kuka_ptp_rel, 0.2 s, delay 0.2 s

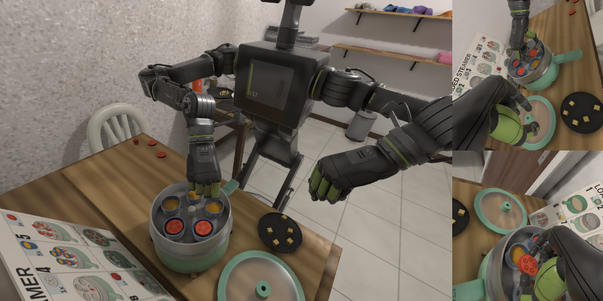R joints 81 18 -82 96 64 -63 31, 488 75 971, 0 0 -100, 65 76 0, 16, tips 17 24 106, 17 68 107, 6 44 67, -10 41 60, -21 41 54. L joints 92 82 -77 110 114 -71 -31, 407 313 1067, 1 0 -100, -50 86 -1, 9, tips 15 -29 124, 15 -64 125, 6 -43 75, -10 -40 66, -21 -39 59. Torso joints 426. Base. Camera 772 302 1378, -67 -45 -59, -60 80 8

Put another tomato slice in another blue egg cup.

R: PTP_REL {A1 0.45, A2 -0.34, A3 -0.57, A4 -0.42, A5 0.27, A6 0.44, A7 0.22}
R: GRIP(13.8)
L: PTP_REL {A1 -0.03, A2 0.01, A3 -0.02, A4 0.03, A5 -0.03, A6 0.05, A7 0.00}
L: GRIP(9.0)
